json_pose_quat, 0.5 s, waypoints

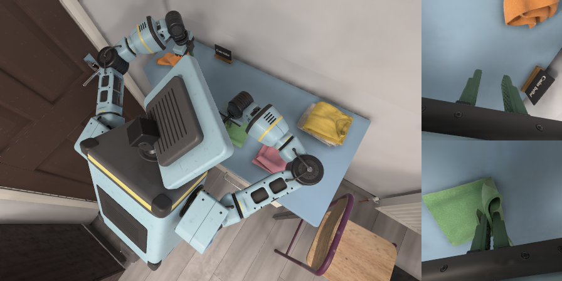R 451 -63 925, 0 31 -95, -7 95 31, 6. L 618 272 996, 15 0 -99, 98 16 15, 34. Base. Camera 99 -324 1746, 26 30 -92, 58 -81 -10
{"right": {"position": [0.451, -0.063, 0.925], "rotation": [0.006, -0.033, 0.987, 0.158], "gripper": 0.006}, "left": {"position": [0.618, 0.272, 0.996], "rotation": [0.058, 0.645, 0.760, 0.049], "gripper": 0.034}, "base": [0.000, 0.000, 0.000]}

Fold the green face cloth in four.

{"right": {"position": [0.454, -0.114, 0.900], "rotation": [0.010, -0.032, 0.974, 0.225]}}
